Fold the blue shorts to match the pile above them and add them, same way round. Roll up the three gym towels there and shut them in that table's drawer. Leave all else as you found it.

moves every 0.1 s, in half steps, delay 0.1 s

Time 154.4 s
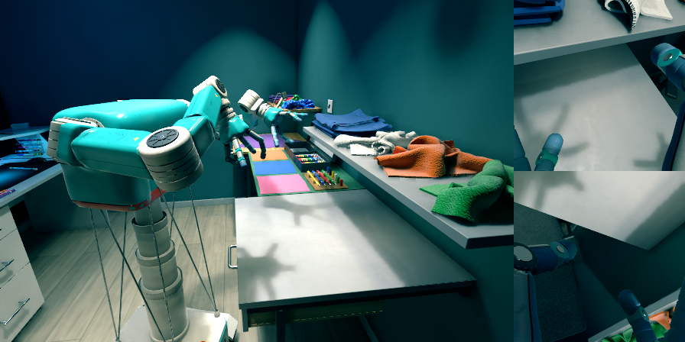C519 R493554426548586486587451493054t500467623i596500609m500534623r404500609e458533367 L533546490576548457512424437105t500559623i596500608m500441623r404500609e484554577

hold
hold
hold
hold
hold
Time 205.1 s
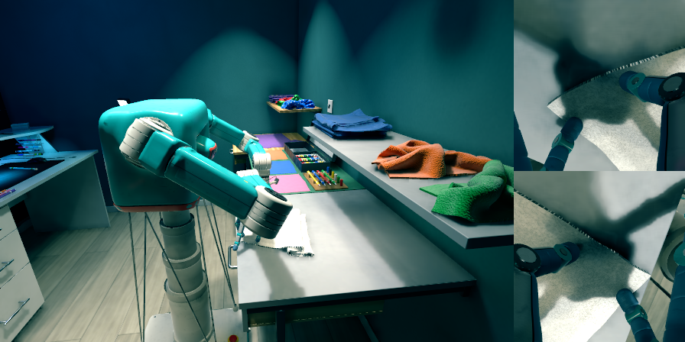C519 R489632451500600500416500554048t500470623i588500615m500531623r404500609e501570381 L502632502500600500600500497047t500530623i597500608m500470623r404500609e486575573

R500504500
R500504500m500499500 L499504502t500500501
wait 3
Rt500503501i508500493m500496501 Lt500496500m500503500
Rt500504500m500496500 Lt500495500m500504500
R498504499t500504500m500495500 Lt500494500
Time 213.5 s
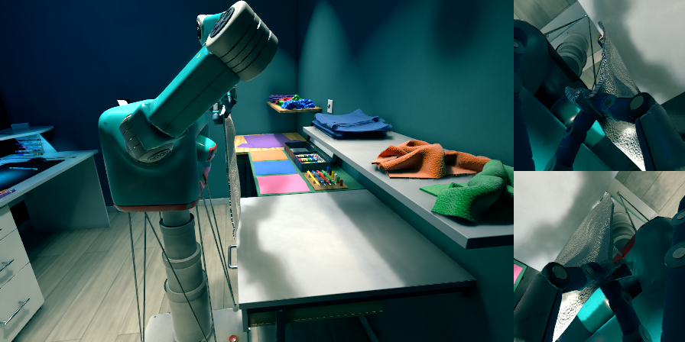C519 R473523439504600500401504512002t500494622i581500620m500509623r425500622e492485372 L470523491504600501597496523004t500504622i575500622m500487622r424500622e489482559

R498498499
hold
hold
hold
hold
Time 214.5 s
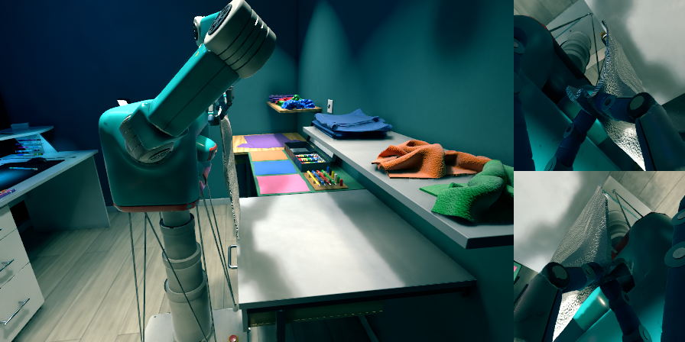C519 R471524439503600500401503512002t500494622i581500620m500509623r425500622e492484372 L468523491504600501597496523004t500504622i575500622m500487622r424500622e488482559

hold
hold
hold
hold
hold
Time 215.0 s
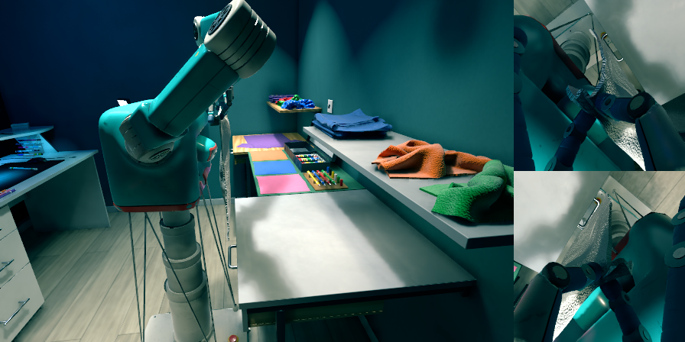C519 R471524439503600500401503512002t500494622i581500620m500509623r425500622e492484372 L468523491504600501597496523004t500504622i575500622m500487622r424500622e488482559

hold
hold
hold
hold
hold
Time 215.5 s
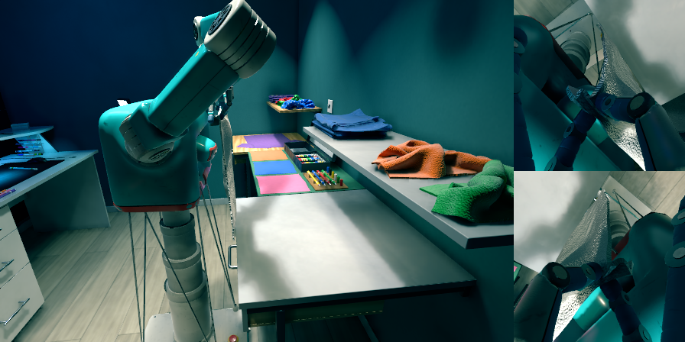C519 R471524439503600500401503512002t500494622i581500620m500509623r425500622e492484372 L468523491504600501597496523004t500504622i575500622m500487622r424500622e488482559

hold
hold
hold
hold
hold
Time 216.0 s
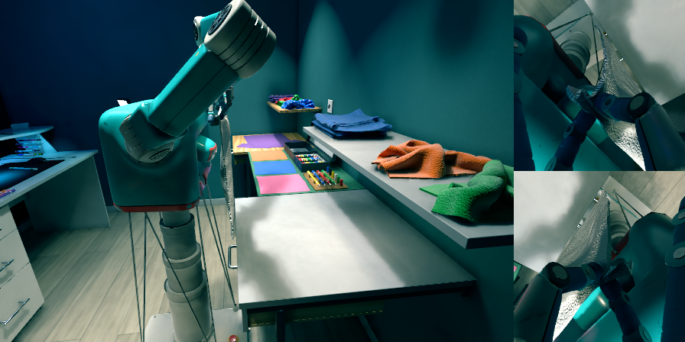C519 R471524439503600500401503512002t500494622i581500620m500509623r425500622e492484372 L468523491504600501597496523004t500504622i575500622m500487622r424500622e488482559

hold
hold
hold
hold
hold
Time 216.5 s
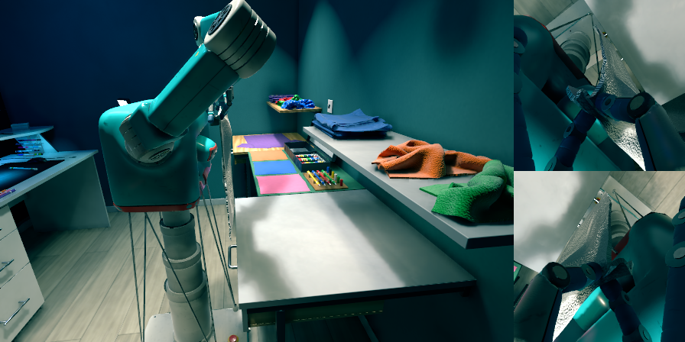C519 R471524439503600500401503512002t500494622i581500620m500509623r425500622e492484372 L468523491504600501597496523004t500504622i575500622m500487622r424500622e488482559

hold
hold
hold
hold
hold
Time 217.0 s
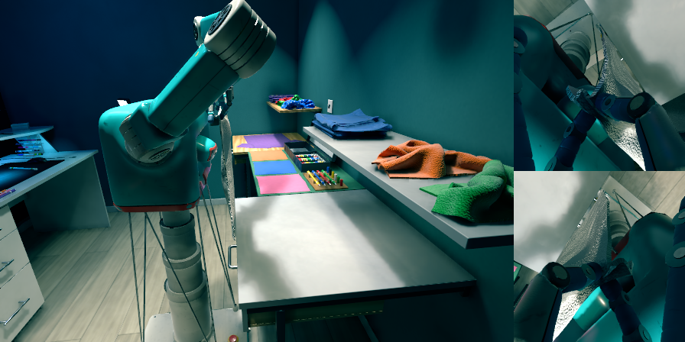C519 R471524439503600500401503512002t500494622i581500620m500509623r425500622e492484372 L468523491504600501597496523004t500504622i575500622m500487622r424500622e488482559

hold
hold
hold
hold
hold
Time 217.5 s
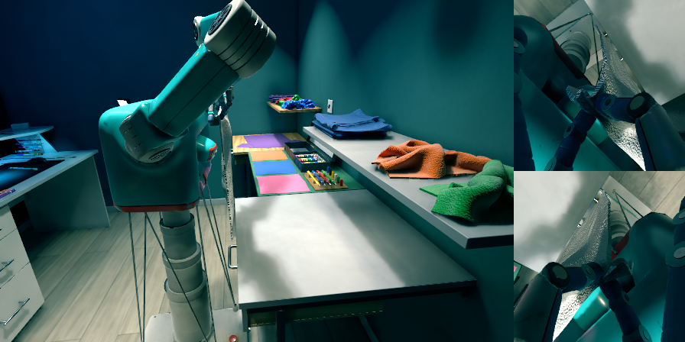C519 R471524439503600500401503512002t500494622i581500620m500509623r425500622e492484372 L468523491504600501597496523004t500504622i575500622m500487622r424500622e488482559

hold
hold
hold
hold
hold
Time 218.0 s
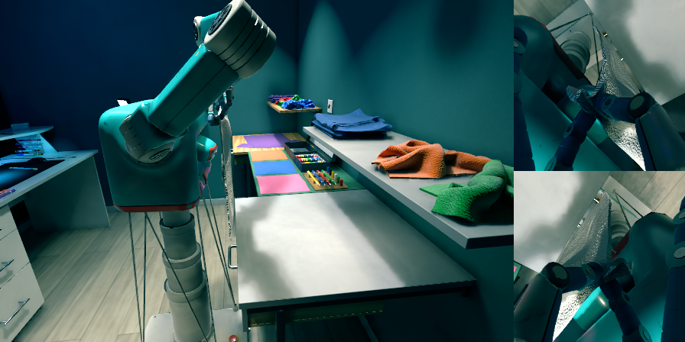C519 R471524439503600500401503512002t500494622i582500620m500509623r425500622e492484372 L468523491504600501597496523004t500504622i575500622m500487622r424500622e488482559

hold
hold
hold
hold
hold
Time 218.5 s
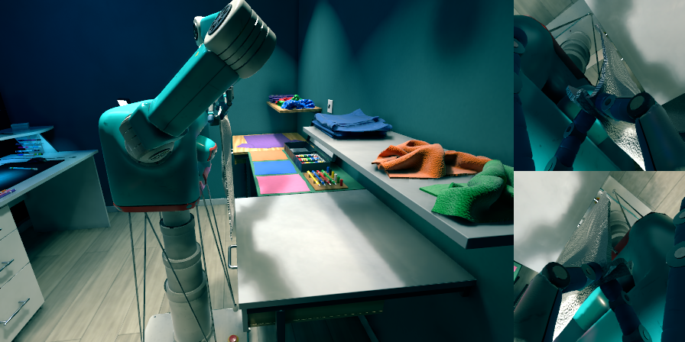C519 R471524439503600500401503512002t500494622i582500620m500509623r425500622e492484372 L468523491504600501597496523004t500504622i575500622m500487622r424500622e488482559

R499524502 L500524500
R502550501501498498500 L500552500
R503560499502498496500 L502562501499500497500
R503558499502500496500 L504558500
R506554501502500496500 L506554501500500496500
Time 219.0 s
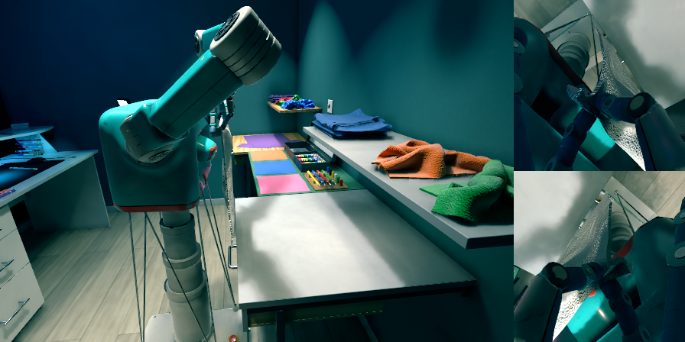C519 R472533439505600500401505511002t500494622i582500620m500509623r425500622e494488372 L469533491505600500597495523004t500504622i575500622m500487622r424500622e491486559

R515550500501500494500 L514550502501500494500
R533536500500500491500e511518492 L532538502502500492500
R548524501501500489500e506518487 L548526501500498491500
R555518499501500489500e505520485 L555518499501498489500
R557518500501500489500 L557518500501500489500
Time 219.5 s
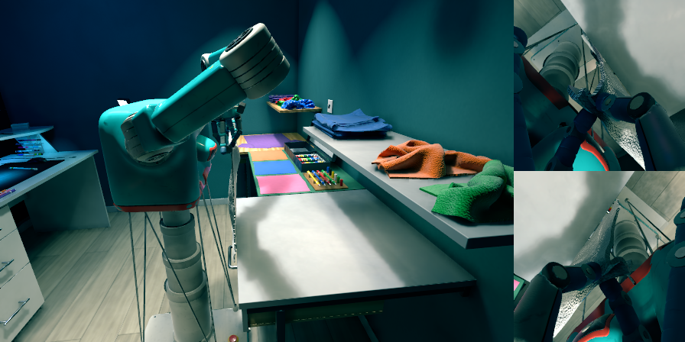C519 R479545439511599501401511512002t500494622i582500619m500509623r425500622e497494371 L476545491511599501597490523004t500505622i575500622m500488621r424500622e494492559

R555518499501500487500 L557518500499500488500
R555520499501500487500 L556520502500500487500
R551526500501500487500 L550526501501500487500
R547534500500498487500 L547534500501500487500
R544538501500498487500 L545538499500500485500
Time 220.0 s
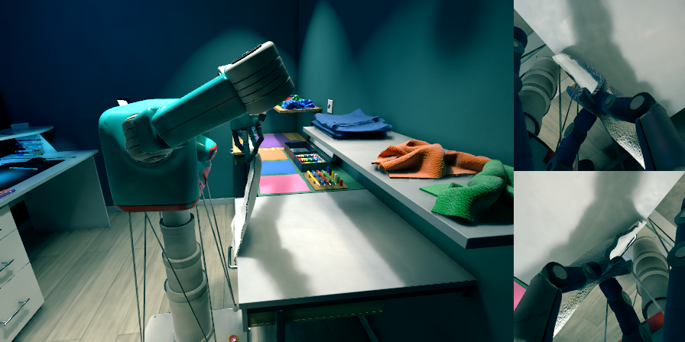C519 R495551439521598502403521512002t500493622i582500619m500509623r425500622e499501368 L492551491521598501595479523004t500505622i575500622m500488621r424500622e497497561

R544538501501500487500 L544540501500500485500
R542538500502500486500 L542540500501500487500
R542540500500500485500 L542540500501500487500
R542540500500500487500 L544538501500500487500
R544540501501500487500 L543540502500500487500
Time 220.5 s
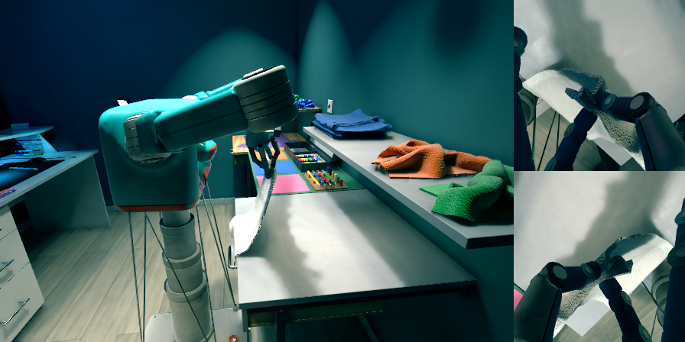C519 R508563439533594502406533512002t500493622i582500619m500509622r425500622e502509367 L505563491533594502592467522004t500505622i575500622m500488621r424500622e500504561

R544540501502500486500 L541540502500500487500
R542540500501500487500 L542542500501498487500
R539542501501500489500 L539544501501498487500
R538544500501500489500 L538544500501500489500
R538544500501500489500 L538544500501500489500
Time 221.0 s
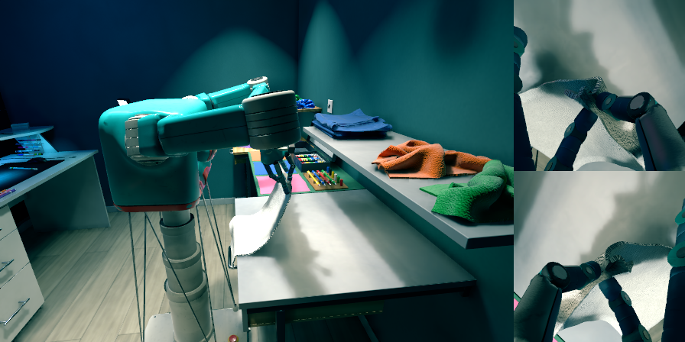C519 R521575439543590503410543512002t500493623i583500619m500509622r425500622e504518366 L518575491544590503587457523003t500505622i575500622m500488621r424500622e502513560

R538544500501500489500 L538544500501500489500e507526494
R538546500501498489500 L538544500500500491500m500533472
R538546500501500489500 L537544502500500491500
R538544500501500489500 L537546502501500489500
R537544502501500489500 L539544501501500489500
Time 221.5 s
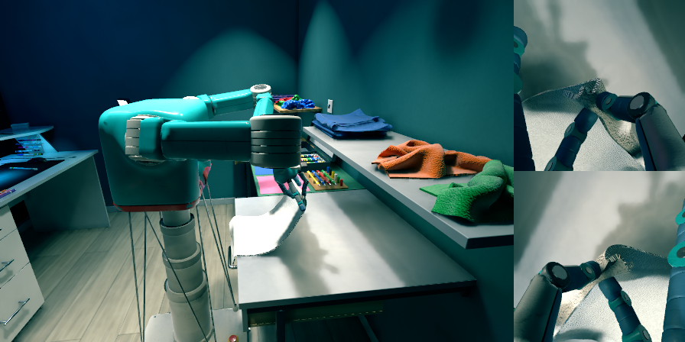C519 R532588439552585503415551513002t500493623i583500619m500508622r425500622e505527367 L529588491551586503583449522003t500505622i575500622m500489620r424500622e504521559

R538544500501500489500m500464467 L539544501501500489500
R539544501502500490500 L539544501501500489500
R542542500502500492500 L540542499500500491500e503530488
R545538499499500493500 L544540501499500493500e502524490
R544536501499500493500 L546536501499500493500
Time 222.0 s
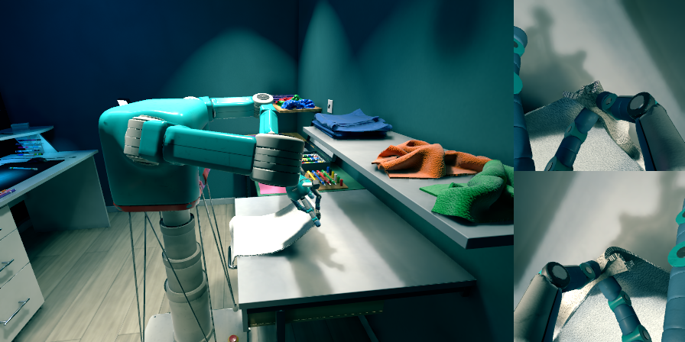C519 R544601439559581504420558513002t500493623i583500619m500508622r425500622e506537368 L541601491559581504578442522003t500506622i575500622m500489620r424500622e505530556

R544538501501500494500 L544538501501500494500
R545538499501500494500 L544538501501500494500
R547538500502500492500 L545538499501500494500
R546538501502500492500t500528477 L546536501501500494500
R546536501501498494500 L546536501501500494500m500532473
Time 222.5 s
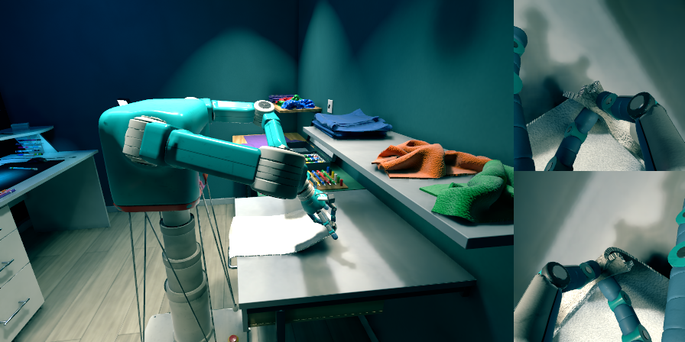C519 R557612439564577504423563513002t500492623i583500619m500508622r425500622e507544372 L554612491563577504575438522003t500506622i575500622m500489620r424500622e506539553

R548532501500498496500 L548532501501500494500
R551526500497498496500 L553528500500502496500e499520478
R553520500e508508530 L555522501501502498500
R555518499498498499500e507506532 L555518499503502499500
R557518500498496499500e506510534 L555518499503502499500
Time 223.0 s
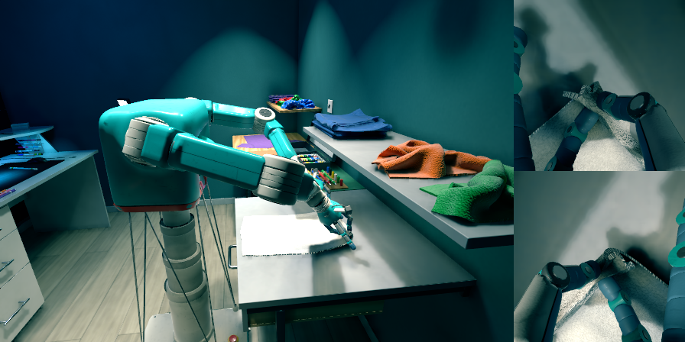C519 R571621439566575504425565512002t500492623i583500619m500508622r425500622e508550379 L569621491566575504573435520003t500506622i575500622m500489620r424500622e506546546

R557518500 L557516500503504499500
R557518500496498498500 L557516500
R553516500496498498500 L553514500501502498500
R531508499 L530508501
L511500501
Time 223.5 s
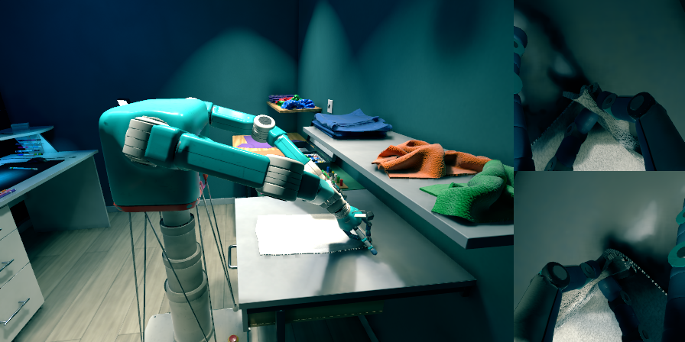C519 R588627439566575504425566508002t500492623i583500619m500508622r425500622e509553390 L585627491566575504574434517003t500506622i575500622m500489620r424500622e504553535

L499496502501500498500
L497496501
hold
R498498499t500526479i503500498m500467470r498500500
R498500499t500515489i507500495m500479485r491500496
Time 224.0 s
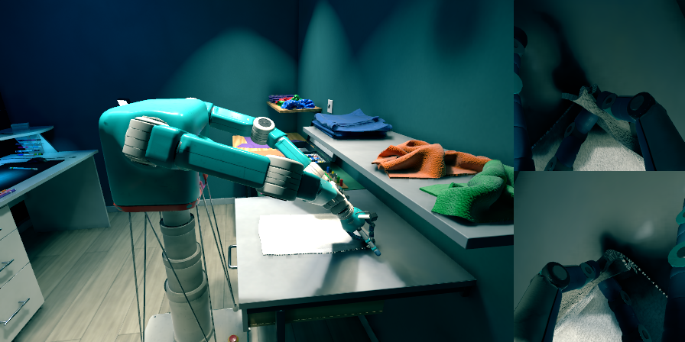C519 R589627439566575504425566508002t500492623i583500619m500508622r425500622e509554391 L586627491567575504573434517003t500506622i575500622m500489620r424500622e504554534

R498502499t500499498i512500491m500498498r488500493
R498502499t500493500i510500492m500508501r484500489
Rt500493500m500509502
R497498501t500494500i504500496m500509502r490500493
Rt500498500i503500497m500504501r496500497
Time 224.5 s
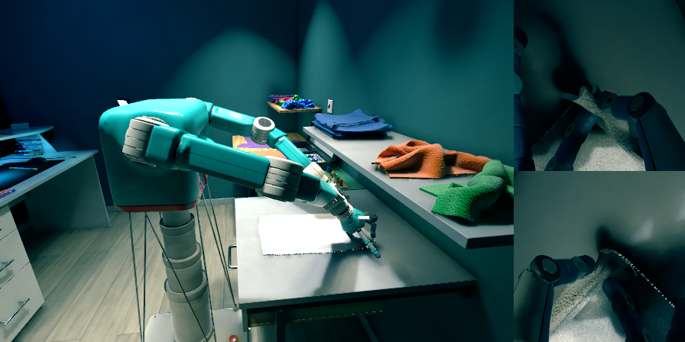C519 R589628439567575504425566508016t500485623i594500611m500514623r408500611e509554391 L586627491567575504573434517003t500506622i575500622m500489620r424500622e504554534

Rr498500498
R496498500499500502500t500501500
R489498499497500505500r499500499
R487498500497498512500
R487498500498498514500
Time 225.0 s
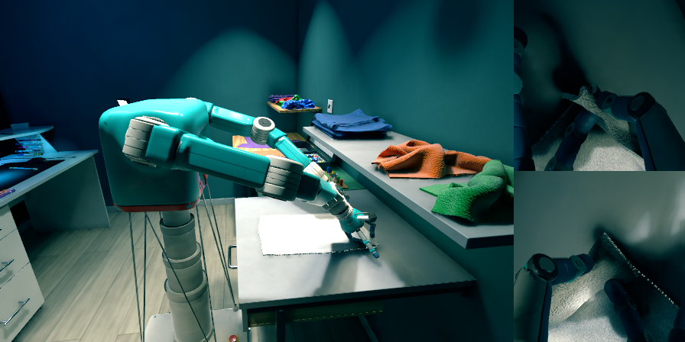C519 R587629439564577503423564507018t500484623i596500608m500515623r404500608e509554391 L586627491567575504573434517003t500506622i575500622m500489620r424500622e504554534

R485498500498498514500
R485498500499498513500m500502501
R485496500497496512500
R482496500497496512500
R480498500498498510500
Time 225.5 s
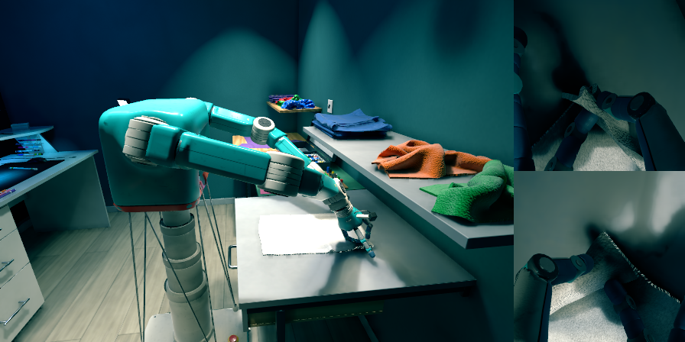C519 R583629439554584503416554503018t500484623i596500608m500515623r404500608e510551391 L586627491567575504573434517003t500506622i575500622m500489620r424500622e504554534

R478498499498498508500
R478498499498498508500
R478498499500498509500
R480498500500498509500m500503501
R480498500498498510500
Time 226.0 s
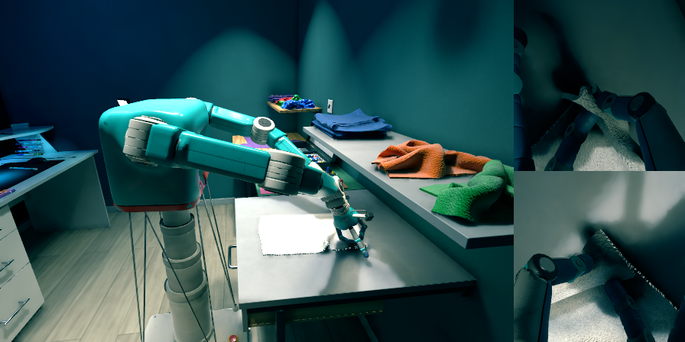C519 R578629439546588503411546501018t500484623i596500608m500515623r404500608e510550389 L586627491567575504573434517003t500506622i575500622m500489620r424500622e504554534

R482498500497500507500
R489498499498500504500
hold
hold
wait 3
Rm500502502
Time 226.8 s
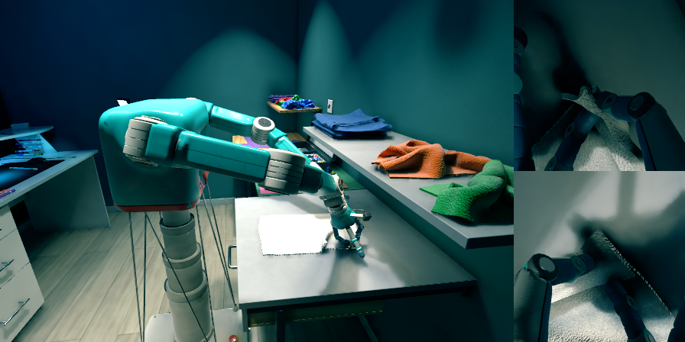C519 R575629439542591502409542500018t500484623i596500608m500516623r404500608e510549389 L586627491567575504573434517003t500506622i575500622m500489620r424500622e504554534

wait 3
R510498498500500496500 Lm500532474
R521498499501500489500 Lt500480484i505500498m500526481r496500498
R524498500501500487500m500503500 Lt500495495i511500494m500511495r488500493
R522498501501500489500 L500496500t500508500i515500491m500497502r484500490
R520498500501500489500 Lt500509500i514500491m500494503r489500493
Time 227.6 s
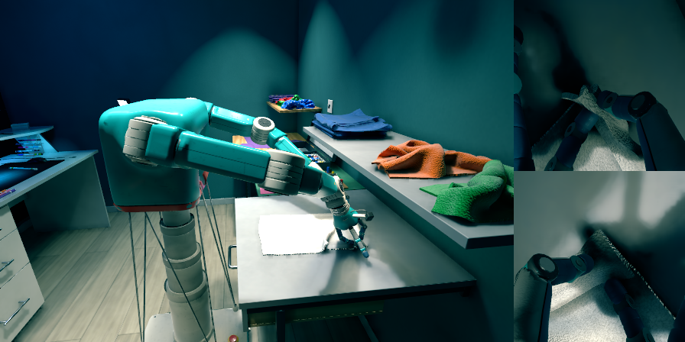C519 R579629439548588503412548500018t500484623i596500608m500516624r404500608e510550389 L586627491567575504573434517004t500507623i580500620m500490620r420500620e504554534

R519498502501500487500 Lt500507500i510500493m500493504r490500493
R518496500501500487500 L504492502i507500494m500495503r493500494
R518496500501500487500m500502501 L511490505t500501501m500498501
R518496500501500487500 L513488506m500500499
R517494501500500487500 L511488505t500499500i501500499m500501499r498500498
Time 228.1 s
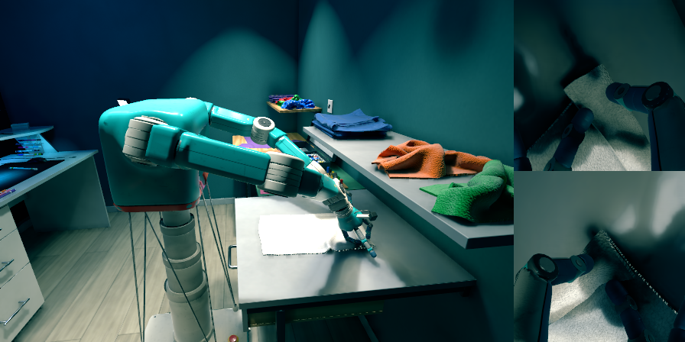C519 R585629439557582503418557501019t500484623i596500608m500517623r404500608e510552391 L587626492567574504573434517020t500517623i595500609m500483624r406500610e504553533

R518484500500500485500m500501500 L511482505500500496500r498500498
R518474500500500485500 L510476502501502489500r498500498
R518466500500500485500m500499500 L509472500501502487500
R517464501500500485500 L509472500501500487500r498500498
R517466501502500486500 L509472500501500487500r498500498
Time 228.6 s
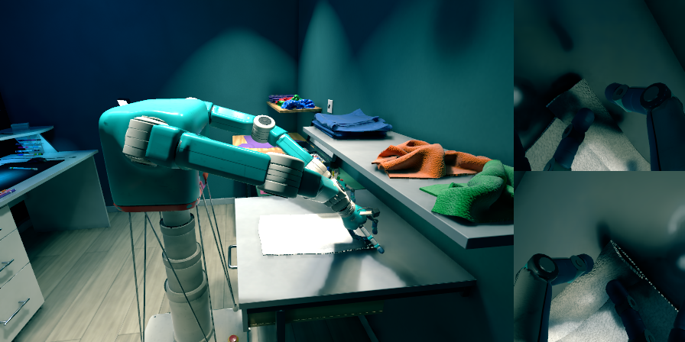C519 R590624439567574503426567501020t500484623i596500608m500517623r404500608e510552390 L591622493571570503569429516018t500516623i596500608m500484623r408500612e504552534

R515466500502500486500m500499500 L507472499501500489500r498500498
R496466498501500489500e501482483 L490472502501500494500r498500498
R475466497501500494500 L471472504504502497500
R465468495500500496500 L463472505e506466534
R464470496500500496500 L462472502502502501500r496500497e504464529
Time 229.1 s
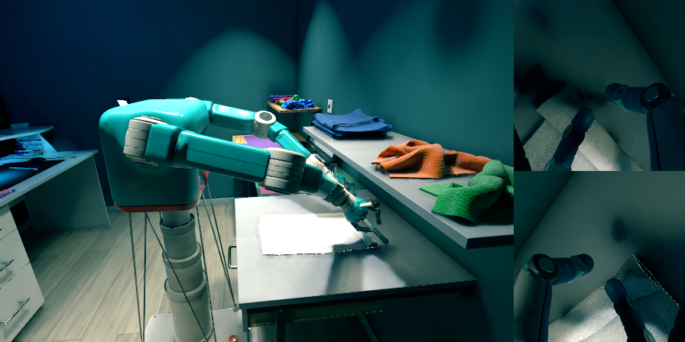C519 R591616439575566504434575502019t500484623i596500608m500516624r404500608e510548386 L590615493576565504563424514018t500516623i596500608m500484623r410500614e506547539

R466470497 L462472502502502501500
R468472498499500497500 L465474504
R479480497 L477484502502500501500r497500497
Lr497500497
Lr497500497
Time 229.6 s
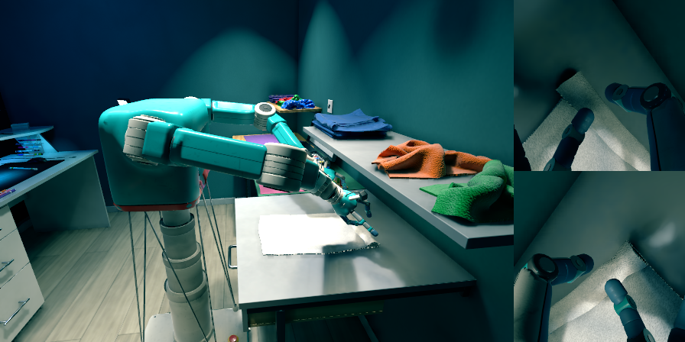C519 R583609438577564504436577501019t500484623i596500608m500516624r404500608e509544379 L581609494576565504564424512018t500516623i596500608m500484623r407500611e506540546

hold
L498496499
R497498501
L498496499
R496498503 L498496499
hold
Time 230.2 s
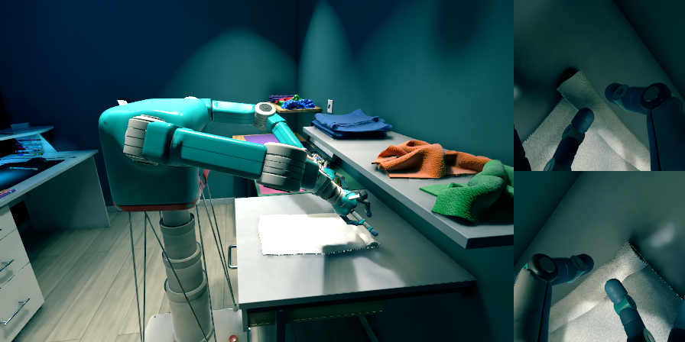C519 R583609438577564504436577501019t500484623i596500608m500516624r404500608e509544379 L581609494576565505564424512018t500516623i596500608m500484623r407500612e506540546

L498496499
L498496499
L498496499
R483498499501500503500t500496500m500504500 L483498499501502503500t500504500m500496500
R455498497500500509500 L456500499501504507500
R436498495499500513500 L438498500501506512500
R432498495496500514500 L434498500502506514500
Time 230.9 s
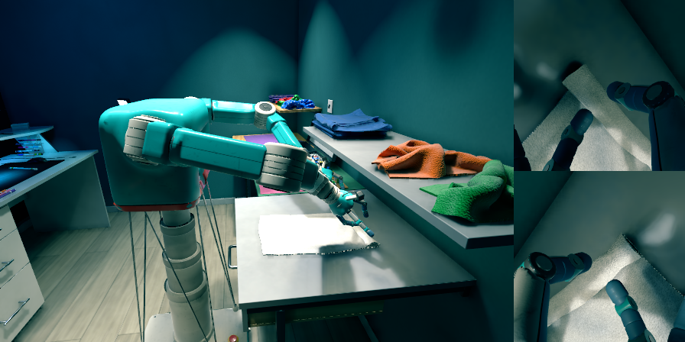C519 R578609438574567504433574502024t500481623i596500608m500518623r404500608e509543378 L577609493574567504566426511023t500519623i596500608m500482623r407500611e506539548

R432500495498502514500 L435502498502506514500e500478515
R433502493498502514500 L435502498503506512500e499482517
R430500494499500513500 L435502498503506512500e498488519
R431500496499500513500 L434502500502506514500e498488514
R433500497498502514500 L435500498502506514500
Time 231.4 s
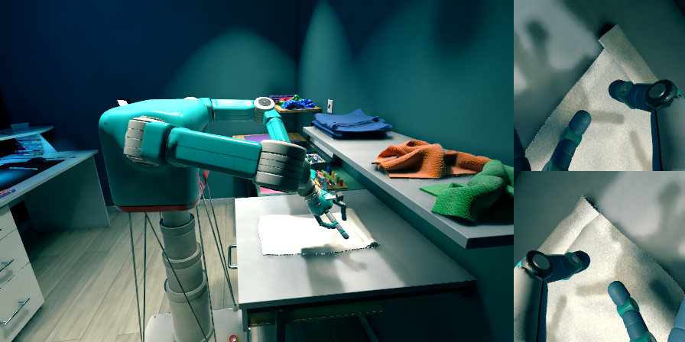C519 R559610437566576502424566500026t500480623i596500608m500520624r404500608e507540372 L559610493566575501575434505026t500520623i596500608m500480623r407500611e506534553

R432500495498502514500 L435500498502506514500
R432504495497498516500 L435506498503506517500
R435508496495494520500 L437510497504508520500
R437512497496492522500 L438512495503508521500e500496500
R437514497496492522500 L436514495502508523500e501494498
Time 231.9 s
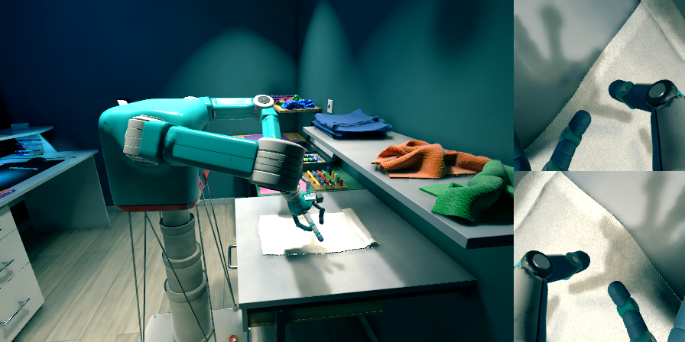C519 R541612436553585501415553498026t500480623i596500608m500520624r404500608e506539369 L541612492553585499585447498026t500520623i596500608m500480623r407500611e505532556

R437516497496492522500 L436514495502508523500
R437514497496492522500 L436514495504508524500
R437514497498492523500 L438514495505508522500
R437514497498492523500 L436516495503510521500
R437514497496490522500 L436514495502510523500
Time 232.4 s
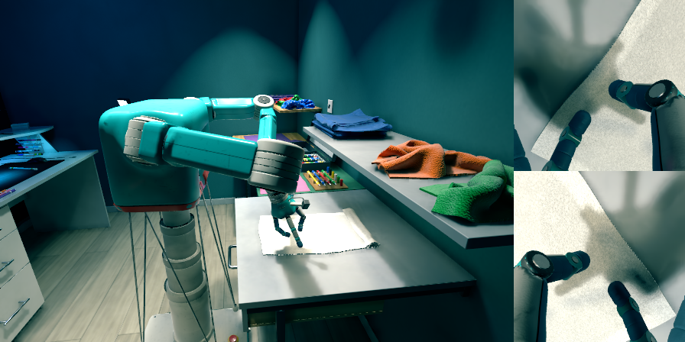C519 R524617435534594502406534490026t500480623i596500608m500520624r404500608e505539367 L523617491534594499594466490026t500520623i596500608m500480623r407500611e506532555

R436514499496490522500 L436514495502508523500e502506492
R447516500497494521500 L447516495502506519500
R462520502498496514500 L462518496502504514500
R474522503498498508500 L473522496502502510500
R476522504501498507500 L478522496501502507500
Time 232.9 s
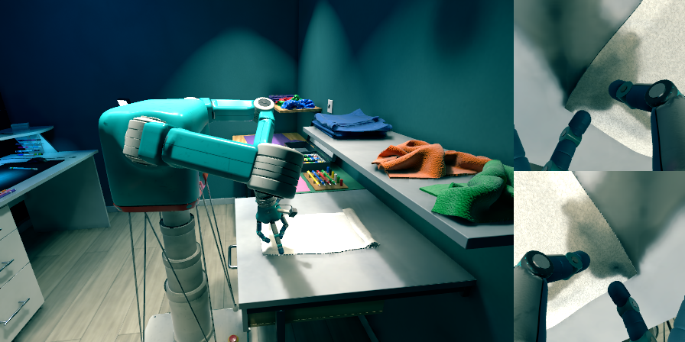C519 R509623435516599500403515482026t500480623i596500608m500520624r404500608e505542368 L508623490516599500597484482026t500520623i596500608m500480623r407500611e506535554

R477522502501498507500 L478522496499502506500
R477520502499498506500 L478522496498500508500
R483516503499500506500 L481516498499500506500
R492506503
hold
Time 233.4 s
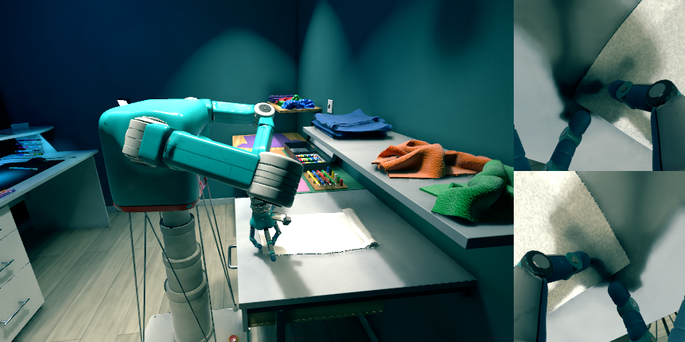C519 R503629436509600500402509481026t500480623i596500608m500520624r404500608e505547370 L503629489509600499598491481026t500520623i596500608m500480623r407500611e506541552

hold
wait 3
R501496498 L499498502
hold
hold
hold
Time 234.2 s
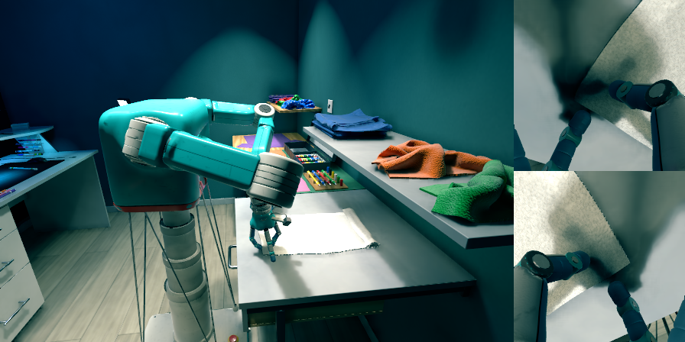C519 R503629435509600501402509481026t500480623i596500608m500520624r404500608e505547370 L503629489509600499598491481026t500520623i596500608m500480623r407500611e506541553

R498500499499500502500 L498502499501500503500
R498506499499500506500 L496508500501500507500
R497512501498498508500 L494510499500500509500
R496512500500498509500 L494512499500500509500
R496508500499500506500 L496510498501500507500
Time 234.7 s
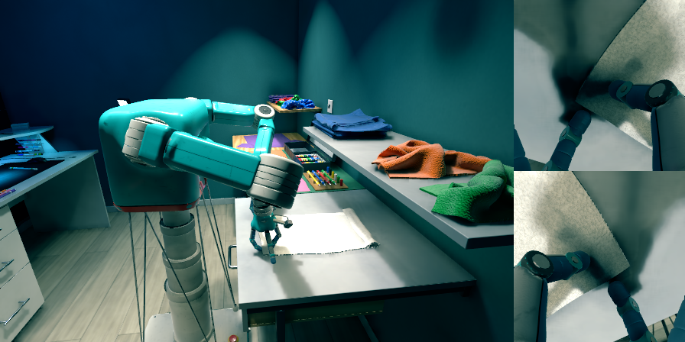C519 R503631435504600500402504480026t500480623i596500608m500520624r404500608e505547370 L502631489504600500598496481026t500520623i596500608m500480623r407500611e505542552

R498506499 L498506499
R498504499
R498504499 Lt500501501
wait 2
Rt500502501m500495500 Lt500498501m500504500
Rt500503501m500494500 L496502500t500497501
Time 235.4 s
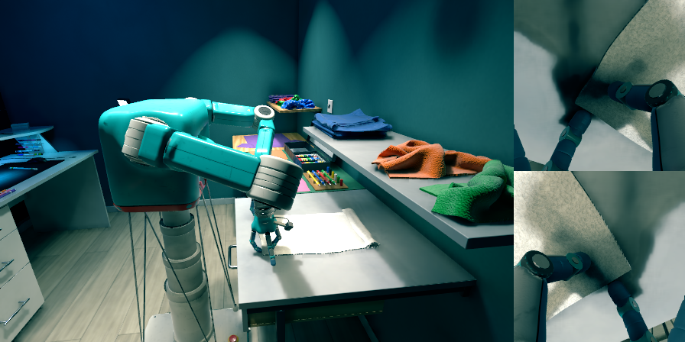C519 R503632435503600500402502481026t500481622i596500608m500520623r404500608e505548370 L502632489502600500598498481025t500519622i596500608m500480623r407500611e505543552

Rt500504501m500494500 Lt500498501m500505500
Rt500501500m500494499 Lt500502500m500505500
Rt500498500m500494499 Lm500505500
R495502497m500494500 Lm500505500
Rm500495500 Lm500505500
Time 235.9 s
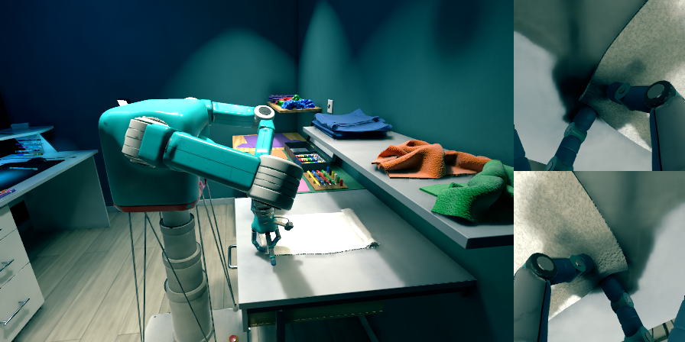C519 R503632436503600500402503481015t500483622i596500608m500511623r404500608e505548370 L502632489502600500598498481017t500518622i596500608m500487623r407500611e505543552

R496502498m500495500 Lt500502501m500505500
Rm500494500 Lm500505500
Rm500494501 Lm500506500
R498504499m500493501 Lm500506500
R498504499m500493500 Lm500507502
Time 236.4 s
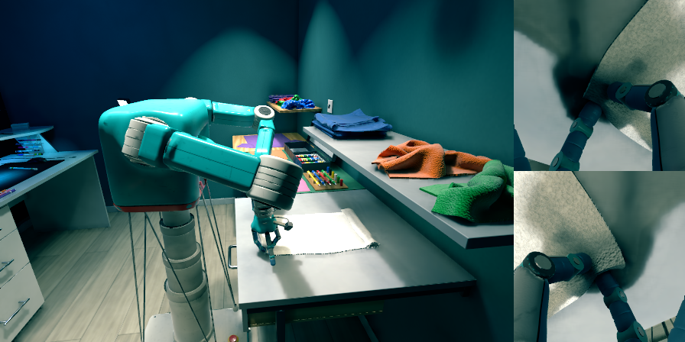C519 R502632435502600500402502481009t500482623i596500608m500504625r404500608e505548370 L502632489502600500598498481011t500518622i596500608m500494624r407500611e505543552

R500504500t500511495i498500502m500483487r502500502 L497504501m500507501
Rt500522487i497500503m500470471r504500503 Lt500490496i499500502m500516488r498500498
R498500499t500528481i495500504m500466460r505500504 L502504501t500478488i497500503m500529472r501500500
R496500498i495500504m500466462r505500504 Lt500472481i495500504m500534459r503500503
R498502499t500525483i495500504r505500504 Lt500475483i493500506m500535461r504500503
